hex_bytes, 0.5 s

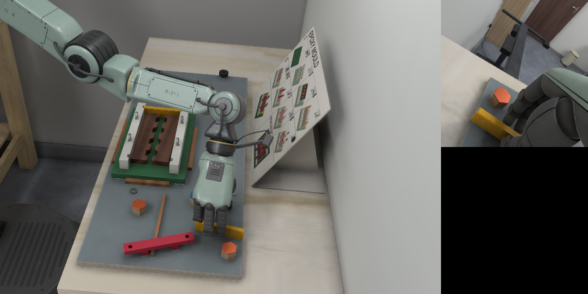R 49 841 749, 1 100 -1, -22 -1 -97, 13, tips 20 40 149, 31 72 150, 8 73 150, -13 48 79. Base. Camera 892, 4 64 77, 100 -7 0

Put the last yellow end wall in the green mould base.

8018067FF800800800FFF7FF83A7EE7F97C67F08017D67F9800800800800800800
